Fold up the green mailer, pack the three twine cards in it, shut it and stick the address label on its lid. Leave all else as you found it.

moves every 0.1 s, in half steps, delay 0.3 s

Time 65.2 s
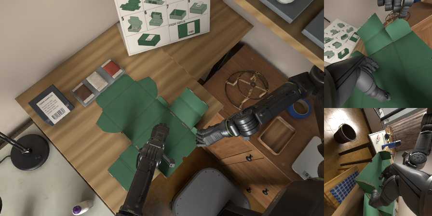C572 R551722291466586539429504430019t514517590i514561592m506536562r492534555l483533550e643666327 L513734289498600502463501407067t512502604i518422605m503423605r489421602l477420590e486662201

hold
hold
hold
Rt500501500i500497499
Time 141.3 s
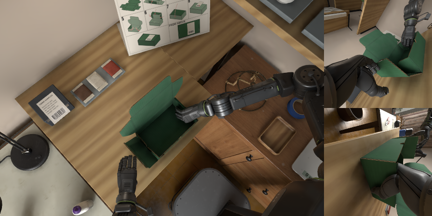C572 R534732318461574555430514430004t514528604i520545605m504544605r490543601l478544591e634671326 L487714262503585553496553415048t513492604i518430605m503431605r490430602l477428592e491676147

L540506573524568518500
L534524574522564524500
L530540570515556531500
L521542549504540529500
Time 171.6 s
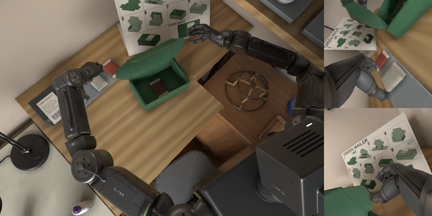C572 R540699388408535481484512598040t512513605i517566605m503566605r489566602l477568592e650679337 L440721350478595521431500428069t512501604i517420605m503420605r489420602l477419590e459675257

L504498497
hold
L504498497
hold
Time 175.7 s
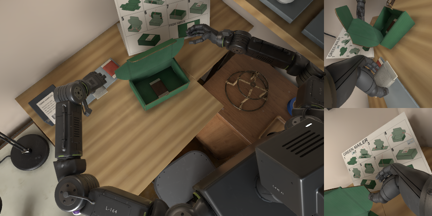C572 R540699388409535481484512598040t512513605i517566605m503566605r489566602l477568592e650679337 L447714334478595523427500432051t512493604i518429606m503428605r490435602l477433592e450674239

L629488476497520496500
L630490517497520496500
L628494548498518499500e515512584
L628496566500514500500e524512602
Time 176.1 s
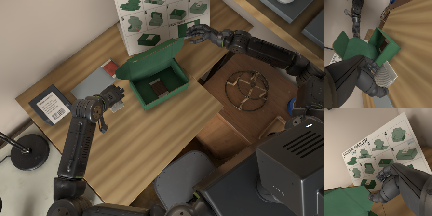C572 R540699388408535481484512598040t512513605i517566605m503566605r489566602l477568592e650679337 L469710320481595525420500440051t512493604i518429606m503428605r490435602l477433592e448673224

L625498571500510500500e532512609
L623500572e542514611
L615508570e549516606
L603526566e554522593
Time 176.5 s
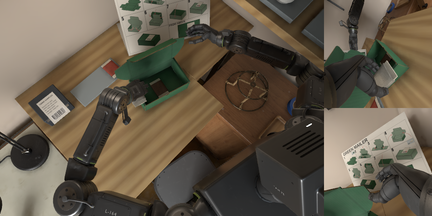C572 R540699388409535481484512598040t512513605i517566605m503566605r489566602l477568592e649679337 L491710331483595526415499447051t512493604i518429606m503428605r490435602l477433592e451675240

L575554556e550532568
L535592541e542546537
L506604523e530548511
L494588508e519540498
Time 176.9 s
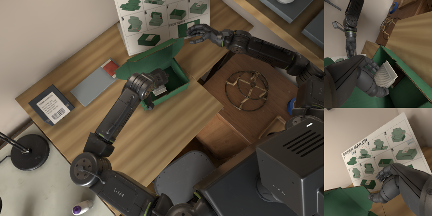C572 R540699388408535481484512598040t512513605i517566605m503566605r489566602l477568592e650679337 L508712341484595526414499448051t512493604i518429606m503428605r490435602l477433592e457677254

L496556500
Lt502486499i499509499r500501500
L499508497
hold
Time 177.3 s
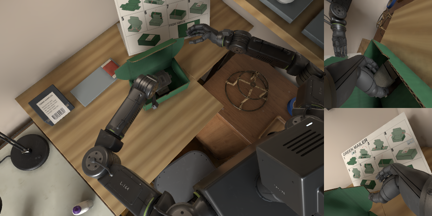C572 R540699388408535481484512598040t512513605i517566605m503566605r489566602l477568592e650679337 L511729346484595526414500448051t512493604i518429606m503428605r490435602l477433592e464685258

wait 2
Lt500493500i500505500m500502500
Lt500501500i500501500m500501500
Li500499500m500499500r500499500l500499500
Lt500501500i500498500m500498500r500498500l500498500
Lt500501500i500497500m500497500r500496500l500497500
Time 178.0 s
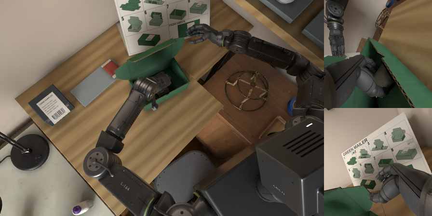C572 R540699388408535481484512598040t512513605i517566605m503566605r489566602l477568592e650679337 L511730346484595526414500448053t513494604i517429605m503428605r490436602l477433592e464686258

Lt500503500i500497500m500497500r500496500l500496500
Lt500507500i500494500m500494500r500490500l500490499
Lt500506500r500488500l500489498
Lr500486500
Lt500501500m500499500r500492500l500497499
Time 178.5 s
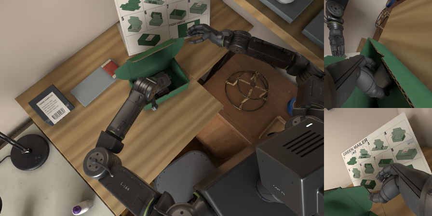C572 R540699388408535481484512598040t512513605i517566605m503566605r489566602l477568592e650679337 L510730346484595526414500448061t513498605i517424605m503424605r490431602l477427592e464686258

Lr500497500
Lr500501500
L502472492502500501500
L507424486505500503500
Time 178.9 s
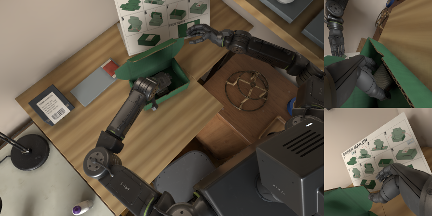C572 R540699388408535481484512598040t512513605i517566605m503566605r489566602l477568592e650679337 L510730346484595526414500448068t513501604i517421605m503420605r490419602l477419589e464686258

L499392475509500505500
L479390462511500505500
L446418448
L411452432504500502500
L386478424
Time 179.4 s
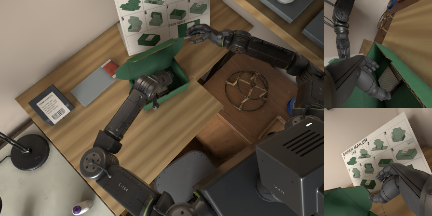C572 R540699388408535481484512598040t512513605i517566605m503566605r489566602l477568592e650679337 L511718344482594530414500448068t513501604i517421605m503420605r490420602l477419589e460680256

L376492418500496500500e455476387
L373498419500492500500e463474387
L372502421500488500500e472472389
L369506440498486499500
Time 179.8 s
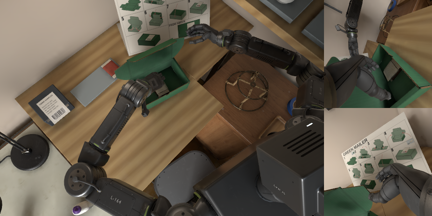C572 R540699388408535481484512598040t512513605i517566605m503566605r489566602l477568592e650679337 L498710335480593532415500448068t513501604i517421605m503420605r490420602l477419589e453677244

L364510467498482499500
L365514505497482501500
L369518541499484502500
L380522571499486502500
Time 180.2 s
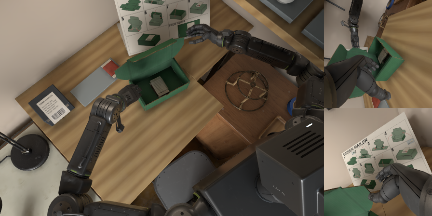C572 R540699388408535481484512598040t512513605i517566605m503566605r489566602l477568592e650679337 L473710321479593531418501442068t513501604i517421605m503420605r490420602l477419589e447672223

L392522593501488503500
L413520608501488503500
L436518625501490503500
L476518631501490503500
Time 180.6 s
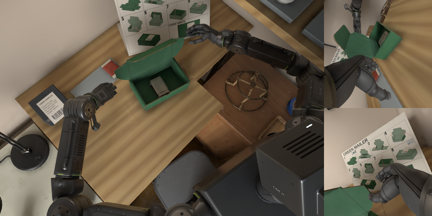C572 R540699388409536481484512598040t512513605i517566605m503566605r489566602l477568592e649679337 L450713329476593528424500435068t513501604i517421605m503420605r490420602l477419589e449674232

L518518631501490503500
L562518617501490503500e571488620
L598516598501492503500e562492586
L596512567503494504500
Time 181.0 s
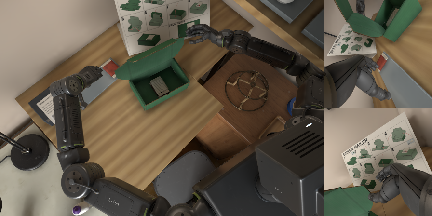C572 R540699388409536481484512598040t512513605i517566605m503566605r489566602l477568592e650679337 L440717347476593527427501431068t513501604i517421605m503420605r490420602l477419589e455674251

L565506535
L530502511
hold
L504498497500500500500
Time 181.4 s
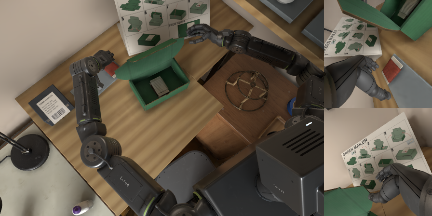C572 R540699388408535481484512598040t512513605i517566605m503566605r489566602l477568592e650679337 L452720365473593525431500428068t513501604i517421605m503420605r490420602l477419589e465673267

hold
hold
L500530496
L498558495
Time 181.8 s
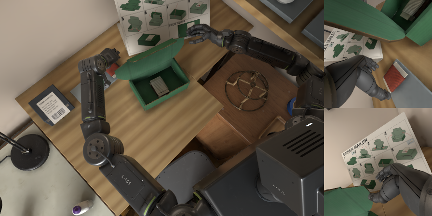C572 R540699388408535481484512598040t512513605i517566605m503566605r489566602l477568592e650679337 L456721367473593526431500427068t513501604i517421605m503420605r490420602l477419589e466674268

L498568495
L500550496
L502526496
hold
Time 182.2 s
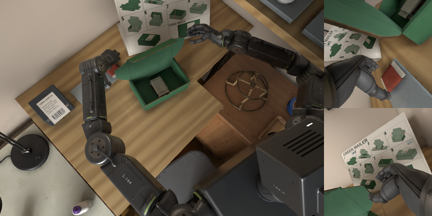C572 R540699388408535481484512598040t512513605i517566605m503566605r489566602l477568592e650679337 L456725367473593526431500427068t513501604i517421605m503420605r490420602l477419589e468675269

hold
hold
hold
hold
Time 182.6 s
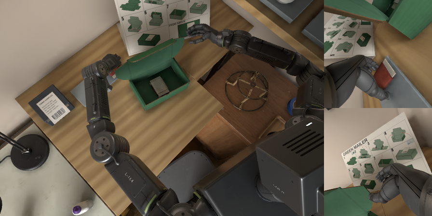C572 R540699388408535481484512598040t512513605i517566605m503566605r489566602l477568592e650679337 L456732367473593526431500427068t513501604i517421605m503420605r490420602l477419589e470678270

hold
L500498496
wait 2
Lt500495500i501505500m500505500r500506500l500504502
hold
Lt500495500i500505500m500505500r500506500l500504502
Lt500495500i500505500m500505500r500506500l500504501
Lt500495500i500506500m500505500r500505500l500505501
Lt500495500i500505500m500505500r500505500l500505500
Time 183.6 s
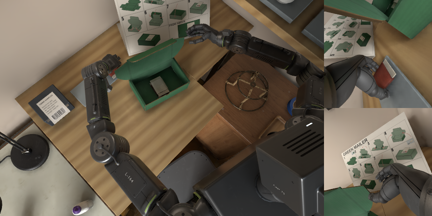C572 R540699388408535481484512598040t512513605i517566605m503566605r489566602l477568592e650679337 L456732367473593526431500427059t513497605i518425605m503425605r490426602l477423591e470678270

Lt500499500i500501500m500501500r500504500l499502499
Lt500494500i500502500l499502499
Lt500489500i500505500m500502500
Lt501485499i500507500m500503499
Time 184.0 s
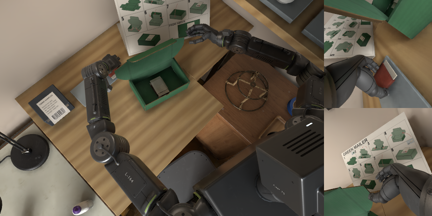C572 R540699388408535481484512598040t512513605i517566605m503566605r489566602l477568592e650679337 L456732367473593526431500427054t513495604i518429605m503429605r490432602l478431593e470678270

Lm500504499
Lt501486499i500509500m500506499r500502500l500501500
L500498496
Lt500487499
L496472494
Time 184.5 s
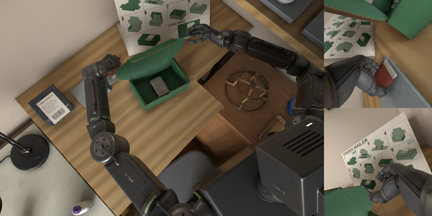C572 R540699388408535481484512598040t512513605i517566605m503566605r489566602l477568592e650679337 L456732367473593526431500427052t513492605i518428605m503428605r490433602l477432592e470678270

L491428491
L466408474500502500500
L427430449500504500500
L407460419500506500500
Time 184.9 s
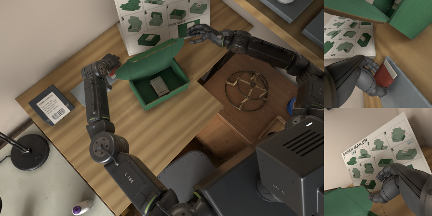C572 R540699388408535481484512598040t512513605i517566605m503566605r489566602l477568592e650679337 L455727367473593526431500427051t513492605i518429606m503428605r490435602l477433592e468677269

L419476391501508498500e438496410
L456478370500510500500
L501478357500510500500
L545478359498510499500
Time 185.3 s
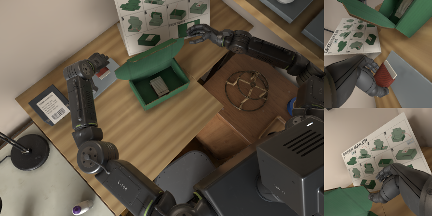C572 R540699388408535481484512598040t512513605i517566605m503566605r489566602l477568592e650679337 L444718358473593526430500429051t513492605i518429606m503428605r490435602l477433592e462674263

L581478373499510497500
L607478393499512497500e477486392
L623478408499514497500
L633480438497516496500
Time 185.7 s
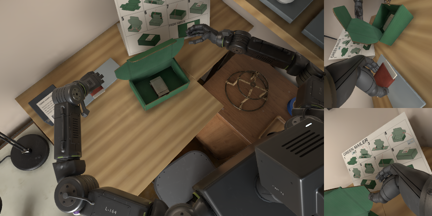C572 R540699388409535481484512598040t512513605i517566605m503566605r489566602l477568592e650679337 L444714335474592528426500433051t513492605i518429606m503428605r490435602l477433592e450674238

L641484475497518496500
L642488516497518496500
L641492550498518499500
L638496568498516499500
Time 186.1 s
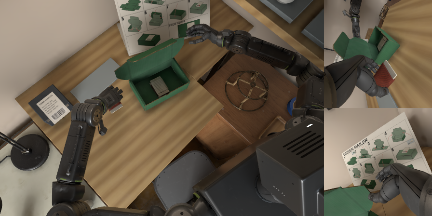C572 R540699388409535481484512598040t512513605i517566605m503566605r489566602l477568592e650679337 L465710320476592530421500439051t513492605i518429606m503428605r490435602l477433592e447672221

L634498575e533514620
L633500577501506498500
L631504578
L606532570
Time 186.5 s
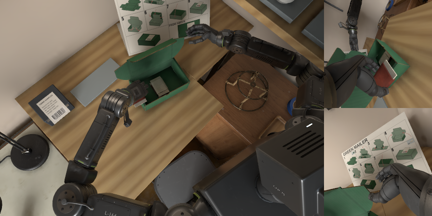C572 R540699388409536481484512598040t512513605i517566605m503566605r489566602l477568592e649679337 L489710329480593531415499447051t513492605i518429606m503428605r490435602l477433592e449675234

L558578554
L517600533
L497588514
L495556502
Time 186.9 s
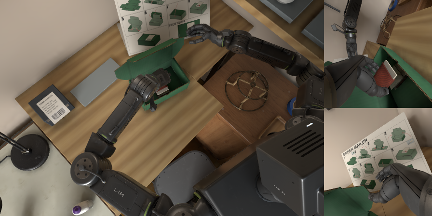C572 R540699388408535481484512598040t512513605i517566605m503566605r489566602l477568592e650679337 L510713342481593531414499449051t513492605i518429606m503428605r490435602l477433592e458677254

hold
hold
L501500498502500501500
L499500497
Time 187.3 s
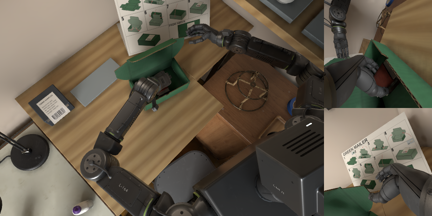C572 R540699388408535481484512598040t512513605i517566605m503566605r489566602l477568592e650679337 L510727346481593532414500449051t513492605i518429606m503428605r490435602l477433592e463685256

hold
hold
hold
hold
L499500497
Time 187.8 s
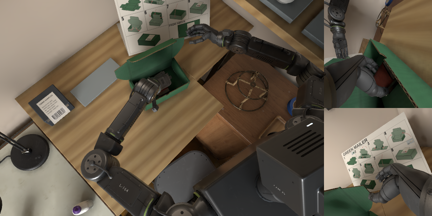C572 R540699388408535481484512598040t512513605i517566605m503566605r489566602l477568592e650679337 L510727346481593532414500449051t513492605i518429606m503428605r490435602l477433592e463685256

L499502497
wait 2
Lt501493500i499505500m500503500
Lt501500500i501500500m500501500
Lt500501500i500499500m500499500r500499500l500499500
Lt500501500i500498500m500498500r500498500l500498500
Lt500502500i500498500m500497500r500497500l500497500
L499498497t500503500i500497500m500497500r500496500
Lt500504500i500497500m500497500r500495500l500497500
Lr500495500
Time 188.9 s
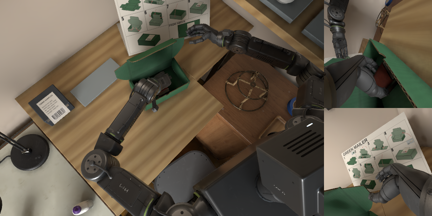C572 R540699388408535481484512598040t512513605i517566605m503566605r489566602l477568592e650679337 L510727346481593532414500449055t513495605i518427606m503426605r490434602l477432592e463685256

Lr500492500l500495499
Ll500495499
hold
Li500499500
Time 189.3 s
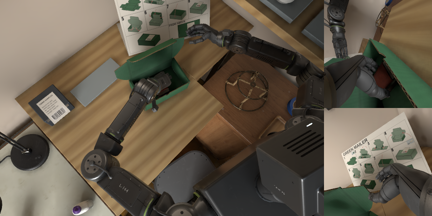C572 R540699388408535481484512598040t512513605i517566605m503566605r489566602l477568592e650679337 L510727346481593532414500449062t513498605i518424606m503423605r490427602l477428592e463685256

L503470490l500498499
L512418477
L515398472
L511426479l500501500
Ll500501501
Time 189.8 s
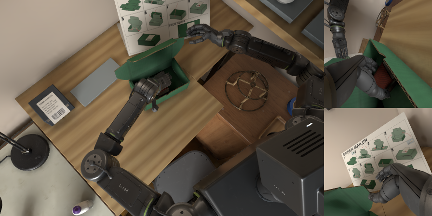C572 R540699388408535481484512598040t512513605i517566605m503566605r489566602l477568592e650679337 L510725345481593532414500449063t513499605i518423606m503423605r490423602l477423591e462683256

hold
L499498497
Ll500499500
L484490483499490488500t500495500i500505500m500506500r500507500l500508501
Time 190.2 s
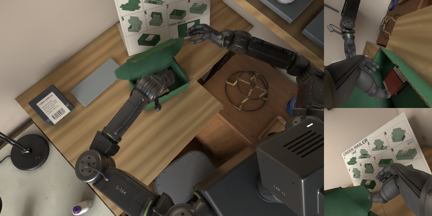C572 R540699388408535481484512598040t512513605i517566605m503566605r489566602l477568592e650679337 L512713342480593532414500449063t512499605i518423606m503423605r490423602l477422591e460680256

L458478458498474470500t500489500i500510500m500511500r500511500l500505501
L435470438496460451500t500489500i500511500r500506500l500505500e456502401
L423468427493452443500t500496500i500501500m500501500r500504500l499501499
L419472429493450438500i500501500m500502500r500502500l499496499
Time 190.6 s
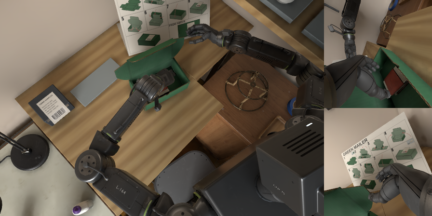C572 R540699388408535481484512598040t512513605i517566605m503566605r489566602l477568592e650679337 L512713342481593532415501448061t513498605i518424606m503424605r490424602l477424591e459680255

L419478438493448438500t500501500i500501500m500501500l499499498
L416482448493448438500t500494499i500506499m500503499l499500498
L409486458493448438500t500498500i500502500m500501500l500496499
L406488468493450438500t500497500i500502500m500502500l500500499
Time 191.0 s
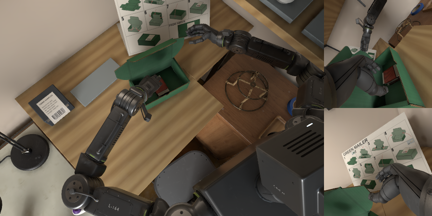C572 R540699388409535481484512598040t512513605i517566605m503566605r489566602l477568592e650679337 L499708330507596527439525425045t513490605i518431606m503432605r490433602l478431593e451680231

L406490477493448438500t500501500i500499500m500500501
L414490488493448438500
L426490496494448441500
L435490505494450441500
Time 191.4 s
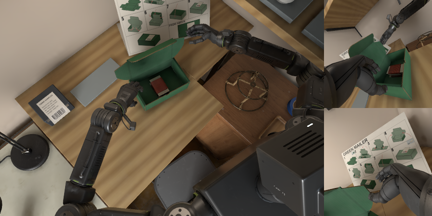C572 R540699388408535481484512598040t512513605i517566605m503566605r489566602l477568592e650679337 L484705323533590529477538410039t513487604i518435605m503435605r490433602l477430592e450679215

L443490511494450441500
L446488517495448439500
L449490521492448440500
L453490526494448441500
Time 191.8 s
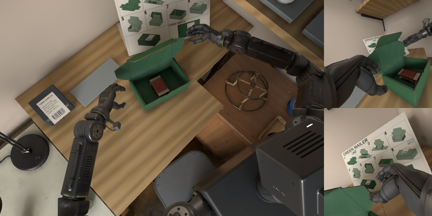C572 R540699388409535481484512598040t512513605i517566605m503566605r489566602l477568592e649679337 L471703323553575540519535408041t513488604i518434605m503434606r490433602l477432591e450679210

L459490533494448441500
L469492543495448439500
L482492558495450439500
L490496555496458451500
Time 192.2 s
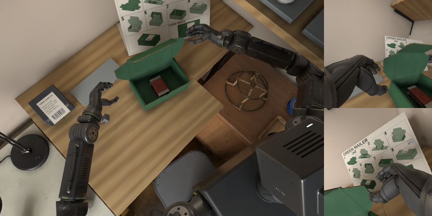C572 R540699388409536481484512598040t512513605i517566605m503566605r489566602l477568592e649679337 L464701327562558553552520417041t513488604i518434605m503434606r490433602l477432591e450679209

L495498536497472471500
hold
hold
hold
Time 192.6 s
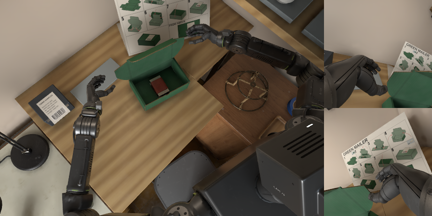C572 R540699388409536481484512598040t512513605i517566605m503566605r489566602l477568592e649679337 L459699337561536571578492437041t513488604i518434605m503434606r490433602l477432591e453687217

L501498498
hold
hold
L503498499
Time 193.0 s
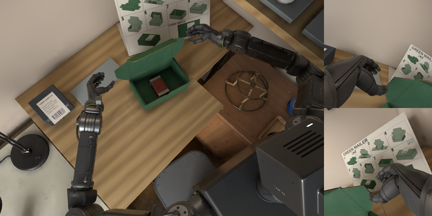C572 R540699388408535481484512598040t512513605i517566605m503566605r489566602l477568592e650679337 L459699338559535573580489440041t513488604i518434605m503434606r490433602l477432591e453688217

L504496500
hold
L503498499
hold
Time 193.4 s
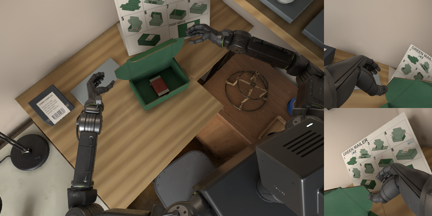C572 R540699388408535481484512598040t512513605i517566605m503566605r489566602l477568592e650679337 L459699339559535573580490440041t513488604i518434605m503434606r490433602l477432591e454688218

hold
R486494488502496501500t500507500i500495500m500496500r500495500l500495500 L517496506501504498500t500495500i500505500m500506499r500505500l499506500
R472492481501492503500 L532492516501506498500
R461488475501488503500m500496500r500495500l500495500 L542488524503510499500t500495500i500505500m500506499r500505500l500506500e501502530
R459488475501488503500t500505500i500495500m500496501r500495500l500495500 L545488525503510499500t500496500i500505500m500505500r500504500l500506500
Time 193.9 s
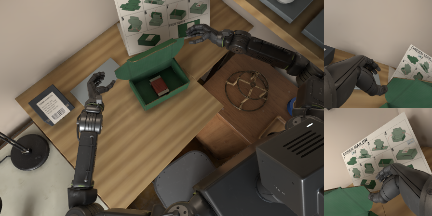C572 R540699388409535480484512598038t512514605i517565605m503565605r490565602l477567592e649679337 L460699339559535572579490440039t513487604i518435605m503435606r490434602l477433591e454689218

R459488475501488503500t500504500m500496500r500495500l500495500 L546488524503510499500t500497500i500504500m500504500r500504500l500506500
R462488474503488504500t500505500i500496500m500495500r500495500l500495500 L545488521502510501500t500497500i500505500m500504500r500504500l500505500
R473490482t500504500i500495500m500495500r500495500l500495500 L531490514t500496500i500505500m500504500r500504500l500505500
Rt500504500m500495500r500495500l500495500 L517494506500504500500t500496500i500505500m500504500r500504500l500505500
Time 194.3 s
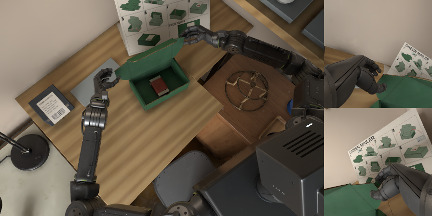C572 R532697384410534474477511597024t513522605i517558605m503559605r490558602l477560592e645681339 L467697344564534569576490435026t513481604i518442605m503443605r490440602l477441591e454690223

Rt500505500i500495500m500495500r500495500l500495500 Lt500496500i500505500m500504500r500504500l500505500
Rt500505500i500495500m500495500r500494500l500495500 Lt500496500i500505500m500504500r500504500l500499500
Rt500505500i500495500m500495500r500494500l500495500 Lt500496500i500505500m500504500r500504500
Rt500505500i500495500m500495500r500494500l500495500 Lt500496500i500505500m500504500r500504500
